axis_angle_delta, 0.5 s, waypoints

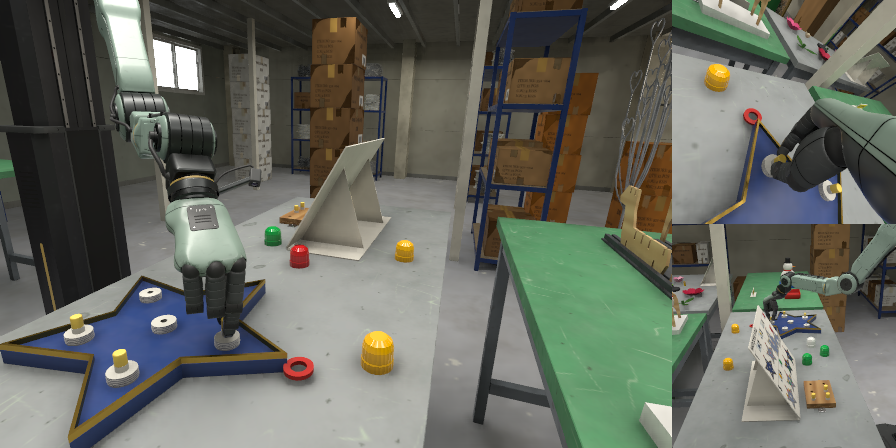R 568 -498 61, 0 0 -100, 58 -81 0, 1, tips 21 42 148, 22 71 150, 8 54 76, -14 51 67. Base. Camera 778 -913 330, -14 95 -28, 99 15 3

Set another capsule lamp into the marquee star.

position: 0.0 0.0 -0.2; rotation: 0.31 -0.16 -0.94 0.5; gripper: 0.2; thumb: 0.0 -0.1 0.0; index: 0.0 0.1 0.0; middle: 0.0 0.0 0.0; ring: 0.0 -0.1 0.1
